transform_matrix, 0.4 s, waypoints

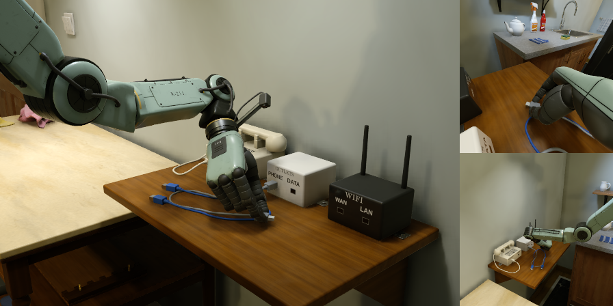R 612 -153 25, 20 -46 -87, -91 -42 0, 2, tips 19 41 148, 21 71 149, 9 55 76, -14 51 67. Camera -55 -674 424, 71 63 -32, 66 -75 -1
matrix: 0.362 -0.910 0.203 0.612 -0.788 -0.415 -0.455 -0.153 0.499 0.005 -0.867 0.025; gripper: 0.002; thumb: 0.019 0.041 0.148; index: 0.021 0.071 0.149; middle: 0.009 0.055 0.076; ring: -0.014 0.051 0.067

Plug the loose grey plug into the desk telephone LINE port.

matrix: 0.520 -0.799 0.301 0.626 -0.690 -0.601 -0.404 -0.125 0.504 0.002 -0.864 0.062; gripper: 0.000; thumb: 0.021 0.050 0.145; index: 0.023 0.062 0.147; middle: 0.009 0.054 0.076; ring: -0.014 0.051 0.068
